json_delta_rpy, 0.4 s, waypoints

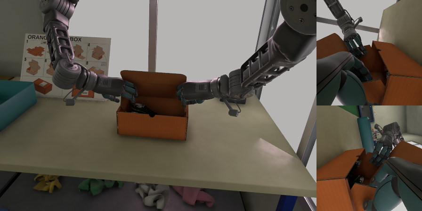R 150 -127 127, 13 72 -68, -90 38 23, 0, tips 12 32 123, 21 46 124, 4 47 124, -13 57 121. L -25 -5 121, 62 38 -68, -68 69 -23, 47, tips 15 -15 124, 21 -77 125, 5 -78 125, -12 -78 121. Base. Camera -333 -773 495, 45 78 -43, 87 -49 4

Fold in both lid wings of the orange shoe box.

{"right": {"position": {"x": 1.4, "y": 0.8, "z": -4.5}, "rotation": {"roll": -1.3, "pitch": 0.6, "yaw": -0.1}, "thumb": {"thumb_x": 10.7, "thumb_y": 12.2, "thumb_z": -3.2}, "index": {"index_x": -2.0, "index_y": -11.0, "index_z": -5.0}, "middle": {"middle_x": 0.2, "middle_y": -1.8, "middle_z": -0.9}, "ring": {"ring_x": 0.2, "ring_y": -0.1, "ring_z": 0.0}}, "left": {"position": {"x": -18.9, "y": -26.5, "z": 18.5}, "rotation": {"roll": 0.0, "pitch": 0.0, "yaw": -0.5}, "grip": 0.66, "thumb": {"thumb_x": 0.1, "thumb_y": 11.3, "thumb_z": 0.2}, "index": {"index_x": -0.2, "index_y": -12.0, "index_z": -0.1}, "middle": {"middle_x": -1.0, "middle_y": -12.2, "middle_z": 0.0}, "ring": {"ring_x": 0.0, "ring_y": -12.0, "ring_z": 0.0}}, "base": {"forward": -0.1, "left": 0.1, "turn_left": 0.0}}
